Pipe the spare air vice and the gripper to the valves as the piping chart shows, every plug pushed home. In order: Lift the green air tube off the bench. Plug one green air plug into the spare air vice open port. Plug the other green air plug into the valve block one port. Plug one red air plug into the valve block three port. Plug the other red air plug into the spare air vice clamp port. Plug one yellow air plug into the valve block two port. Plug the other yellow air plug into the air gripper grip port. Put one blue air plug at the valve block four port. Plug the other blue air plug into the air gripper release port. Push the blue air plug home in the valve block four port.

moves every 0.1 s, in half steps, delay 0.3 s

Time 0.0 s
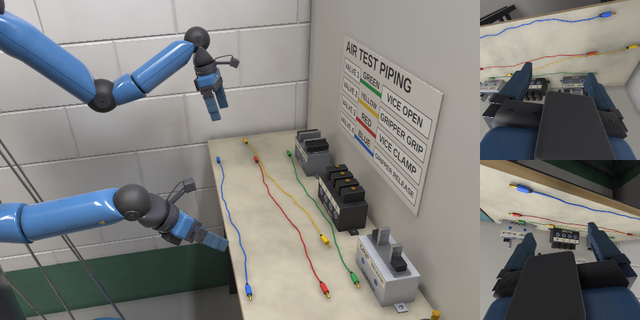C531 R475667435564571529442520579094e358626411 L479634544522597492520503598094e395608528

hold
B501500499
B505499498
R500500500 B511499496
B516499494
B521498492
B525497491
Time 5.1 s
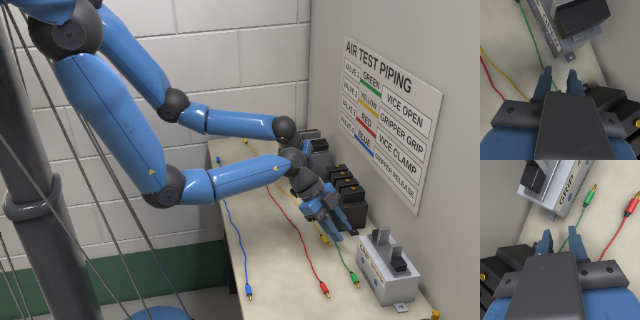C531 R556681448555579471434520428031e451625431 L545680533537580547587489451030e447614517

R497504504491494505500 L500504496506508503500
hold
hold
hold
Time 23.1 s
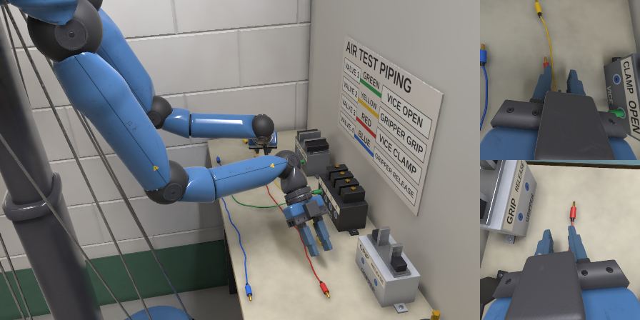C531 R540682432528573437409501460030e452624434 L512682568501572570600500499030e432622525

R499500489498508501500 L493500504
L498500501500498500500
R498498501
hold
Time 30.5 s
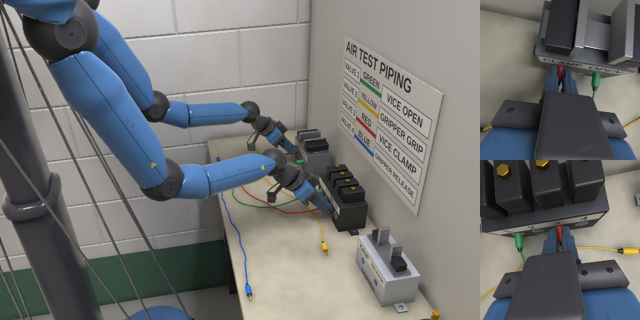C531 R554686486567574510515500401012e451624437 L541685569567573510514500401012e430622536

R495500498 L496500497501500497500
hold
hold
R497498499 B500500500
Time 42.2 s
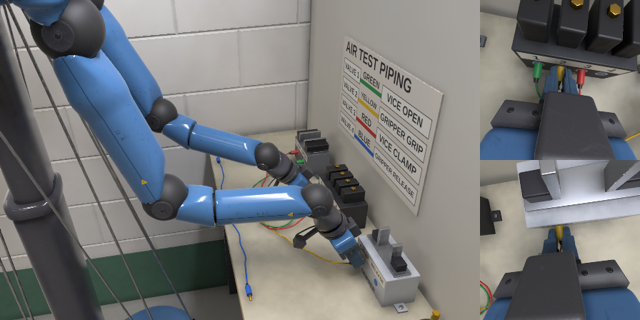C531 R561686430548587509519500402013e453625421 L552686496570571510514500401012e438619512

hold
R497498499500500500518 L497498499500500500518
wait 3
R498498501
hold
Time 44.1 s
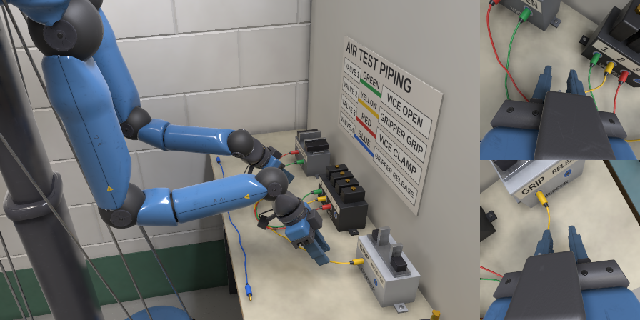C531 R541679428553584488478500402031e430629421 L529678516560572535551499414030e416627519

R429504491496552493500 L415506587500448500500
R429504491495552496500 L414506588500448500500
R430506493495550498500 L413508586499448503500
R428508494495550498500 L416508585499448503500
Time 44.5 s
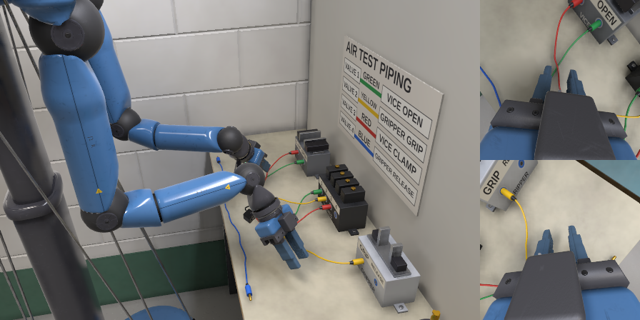C531 R524680425546580463437500422031e422629419 L508680538539573556583500444030e408629522

R428508494495552498500 L417506582500450500500
R433506494495548498500 L420506578500452500500
R443504495495540498500 L430504568500458500500
R458504498496530500500 L447502549500468500500
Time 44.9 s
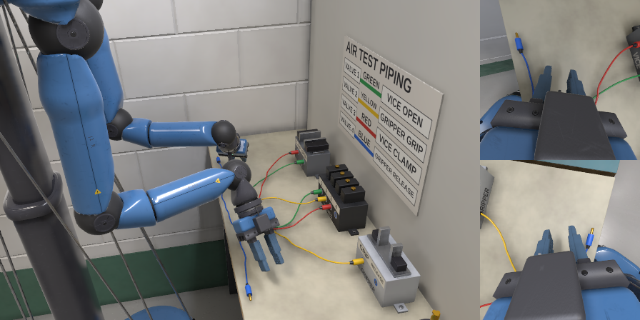C531 R508681423531577444412500452031e420629417 L489681557514574566598500480030e402629524

R474502498498518501500 L466502530501480502500
R488500500501508502500 L487502514
L497500504
hold
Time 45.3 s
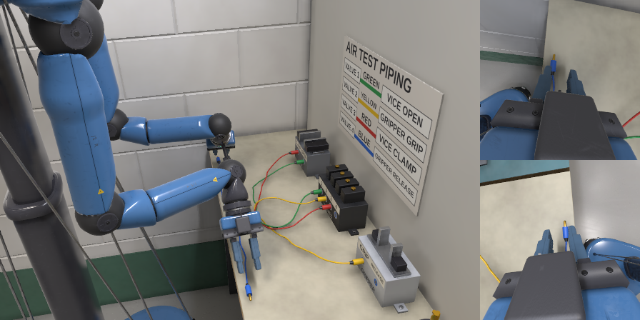C531 R495682422514574434402501480031e421629417 L474682571494575566599499511030e399629524

hold
R500500500
hold
hold
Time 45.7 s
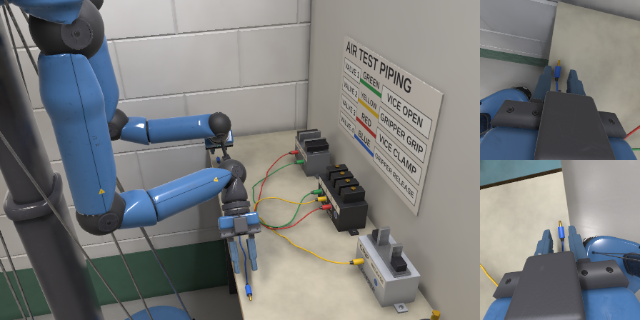C531 R494682422511575434401500484031e421629417 L472683573491574566599500514030e399629524

hold
R502514495 L498512505500498500500
R501528490500502500500 L497526511
R503540489 L497538511
R504546491499502498500 L497544511
R502538495 L498536508
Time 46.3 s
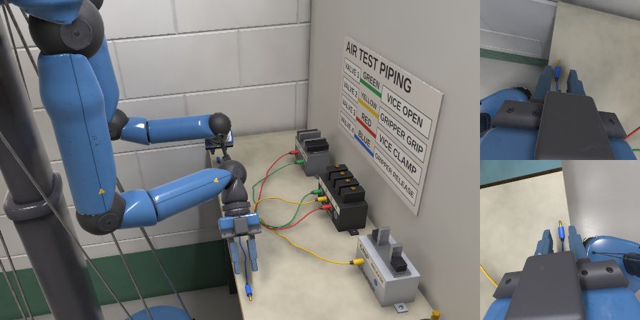C531 R494683422511575434401500484031e421629417 L472683573491574566599500514030e399629524

R501524497 L499522503
R500510500 L499510498
R498502501 L499502498
hold
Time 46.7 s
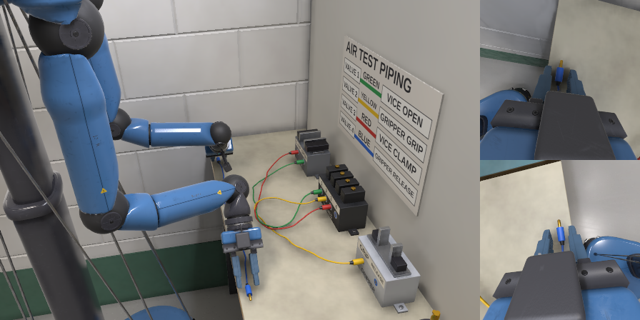C531 R494692419510574433401500486031e422629418 L471692576490574566599500515030e400629525

R499500498500500500470 L500500500500500500470
hold
R500500500
hold
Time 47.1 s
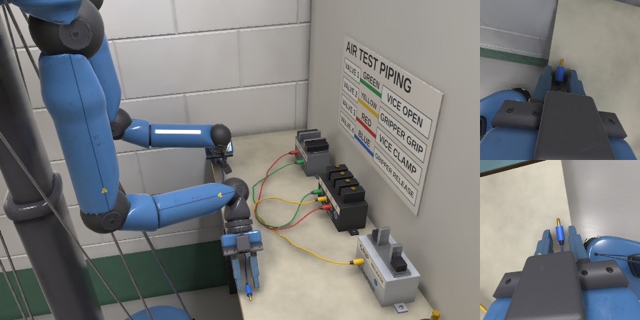C531 R494694419510574434401500485031e423629418 L471694576490574566599500515030e401629525

hold
hold
hold
hold
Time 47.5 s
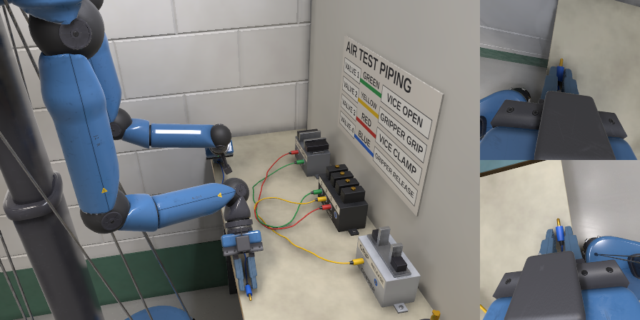C531 R494694419510574434401500485020e423629418 L471694576490574566599500515013e401629525

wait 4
R500498500
hold
hold
hold
R502488499500496500500 L505482493500504500500
R508476498501492502500 L515464482500510500500
R520470496501482502500 L531454460500522500500
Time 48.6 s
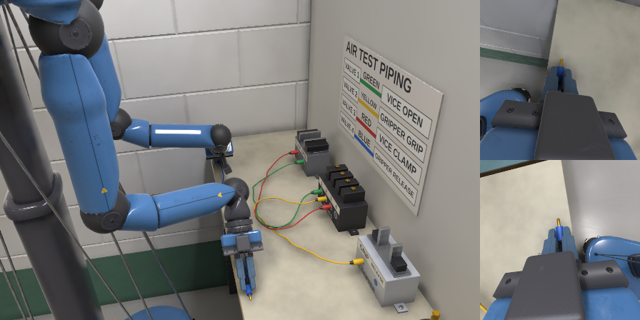C531 R494694419510574434401500485012e423629418 L471694576490574566599500515012e401629525

R535466492498472501500 L546452438500532500500
R547468490499464498500 L557460421500536500500
R555476488499460498500 L566470412500540500500
R558484489500458500500 L570480407500540500500
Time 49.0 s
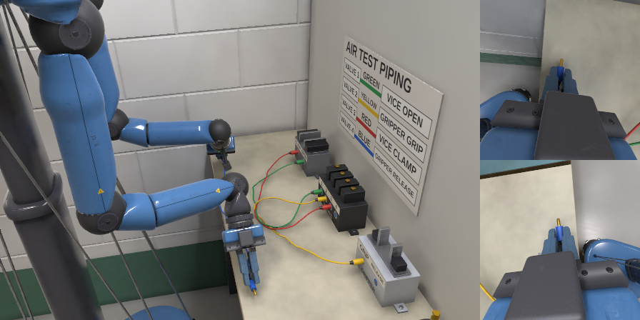C531 R498689419516574435403499475012e421629417 L476686569499574567600500502012e399629524

R560488490500458500500 L569488405498540501500
R560492490499456498500 L571494404498540501500
R560496492499456498500 L570498403500540500500
R558498493502456499500 L569500401499540498500
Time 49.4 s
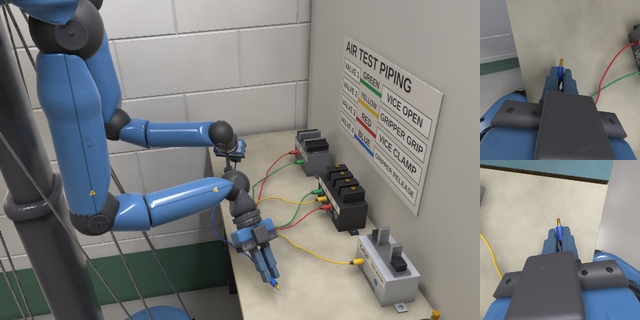C531 R508684417533574442413499450012e418629416 L489680552516574566597500476012e401629524

R559498491502456499500 L569500401497542499500
R559500491500458500500 L569500401498542501500
R558502493500458500500 L569502401500540500500
R558500493502456499500 L569502401499540498500
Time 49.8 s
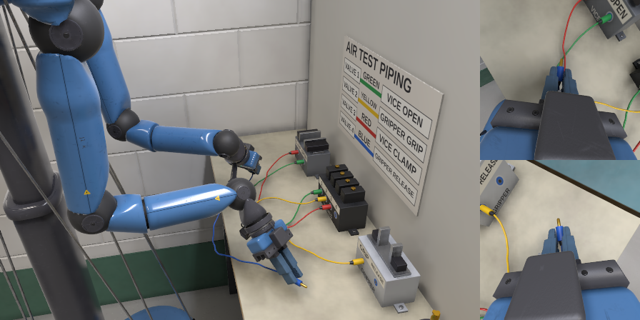C531 R523683414552574458438500422012e417629417 L506679528537574556583500445012e408629521

R558500493502456499500 L568500399497540499500
R557500492500458500500 L565500398498540501500
R555500493500458500500 L565500398498540501500
R554502495500458500500 L566502400500540500500
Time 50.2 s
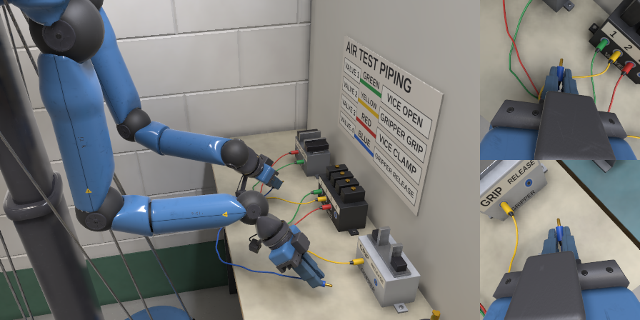C531 R537683413563574478467500406012e420629420 L521679506552574542563500422012e418627515

R553504496500460500500 L566506404500542500500
R548508501500466500500 L566518430497540499500
R542510507500474500500 L561530457497534499500
R532508508500486500500 L546528484498522501500
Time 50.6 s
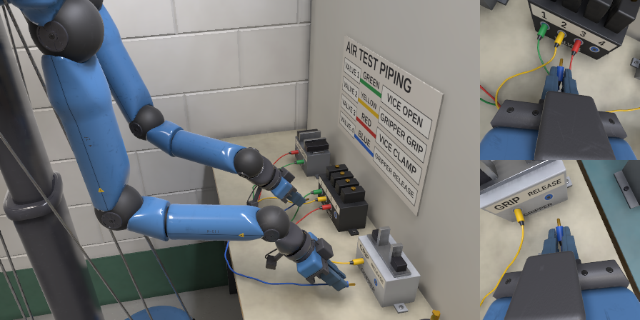C531 R549684411567574499498500400012e429629420 L536680483562574525536501407012e429622507

R519502506 L530516500498510501500
R508498502499498498500 L514504504
hold
hold
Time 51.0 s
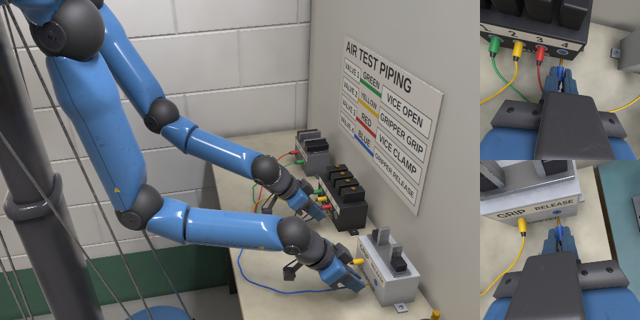C531 R558686412566574510514501401012e440628418 L548685475566574511516500401012e441615502

hold
hold
R503502501 L504502500500502500500
R507502501499498503500 L510504501
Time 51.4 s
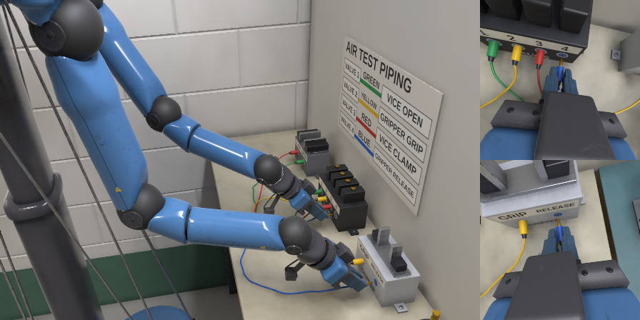C531 R558686412567574510515500401012e441628418 L549685475566574510515500401012e443614502

R510500501 L510502501
R512500500 L510500501
R514498501 L513500502
R515498503 L517498502
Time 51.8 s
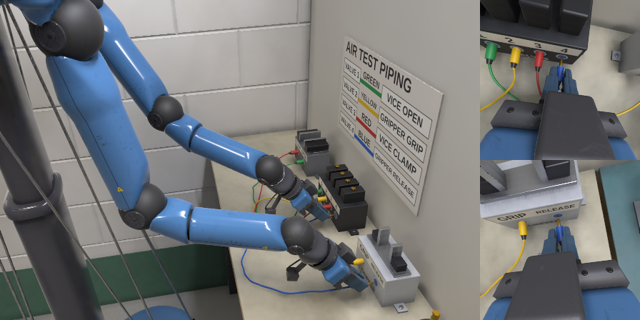C531 R559686412566574510515500401012e442628418 L550686475566574510514500401012e444613502

R520500503 L520498503
R523500504 L524498503
R527500503 L526498502
R527500503 L531498503
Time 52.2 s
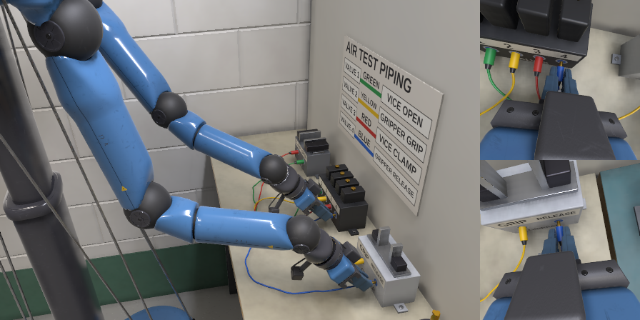C531 R562686413566575510515500401012e445627418 L552686476566575510515500401012e447611501

R530502504 L534498504
L534498504
R520502503 L526498502
R507502501 L519498501
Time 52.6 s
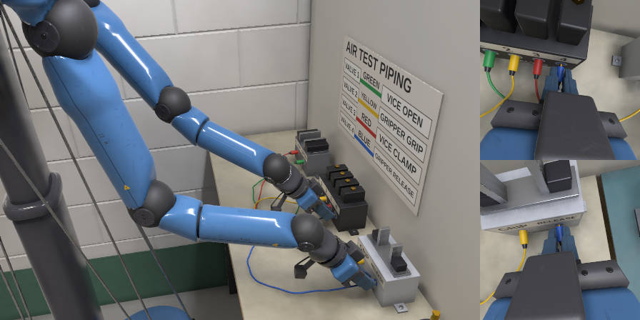C531 R563686413564576510515500401012e449626417 L554686476564576510515500401012e452607500

R500502500 L512498500
R496502500 L504498500
R496500500
R496500500
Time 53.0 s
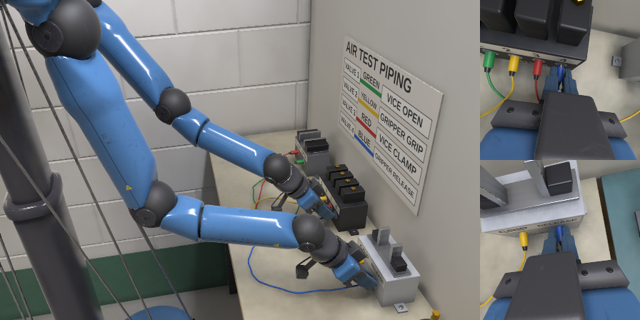C531 R564686413565575510515500401012e449626417 L554686476565576510515500401012e451608500

hold
L505498502
hold
hold
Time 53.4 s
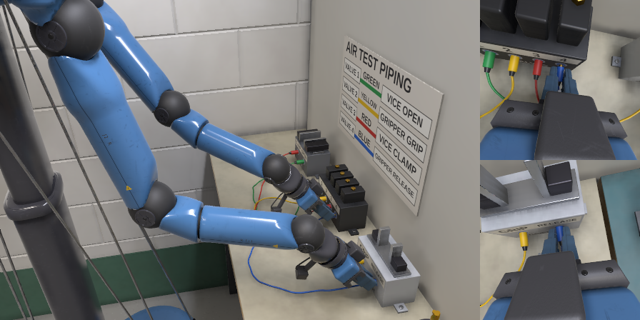C531 R564686413566574510515500401012e448627418 L554686476565575510515500401012e449610501

R500500500500500500500
hold
hold
hold
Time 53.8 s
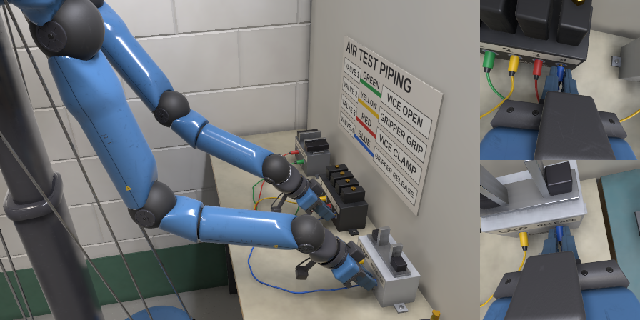C531 R564686413566574510515500401012e447627418 L554686476566575510515500401012e449610501

R497500499500500500518
hold
hold
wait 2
R500498500
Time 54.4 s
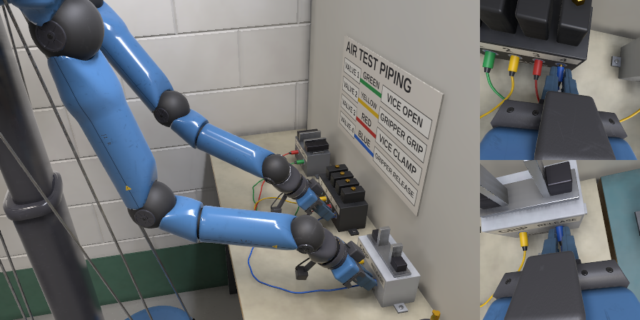C531 R564686413566574510515500401012e447627418 L554686476566575510515500401012e449610501

hold
hold
hold
hold
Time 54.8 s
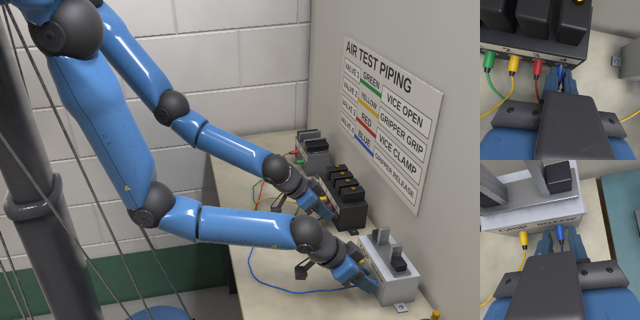C531 R564686413566574510515500401030e447627418 L554686476566575510515500401012e449610501

hold
R503502501
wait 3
L504502500499498514500
L506504499496496530500
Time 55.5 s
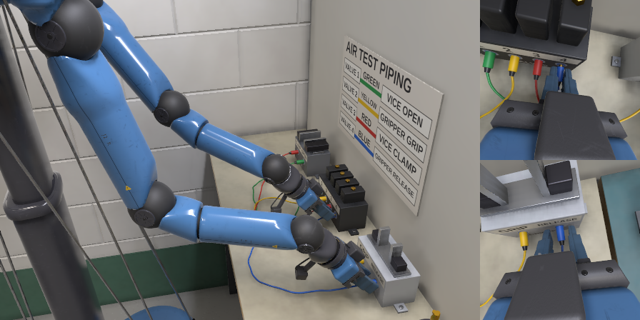C531 R564686413566574510515500401030e447627418 L554686476566575510515500401012e449610501

L507506501496498523500
R502502499501500502500 L510506501
L507504501
L504504500
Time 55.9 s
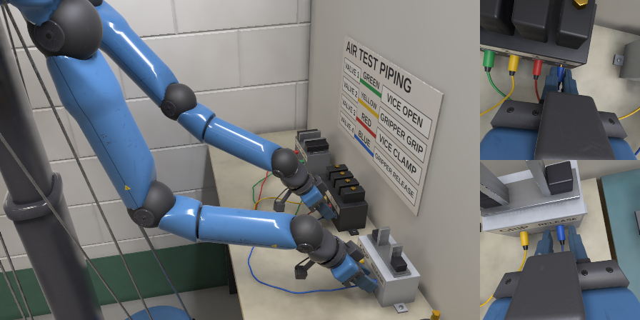C531 R564686413566574510515500401030e447627418 L554686476555583509516500401012e454605499

R505502502
hold
hold
hold
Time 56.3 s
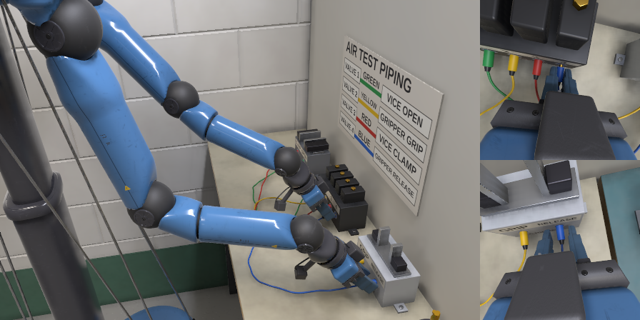C531 R564686413566574510515500401030e448627418 L554686476554584509516500401012e456603499

L502502499500500500500
hold
hold
hold
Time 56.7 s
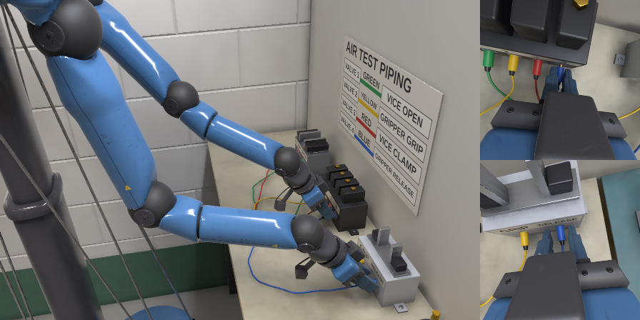C531 R564686413566574510515500401030e448627418 L554686476554584509516500401012e456603499

L502502499500500500512
hold
hold
hold
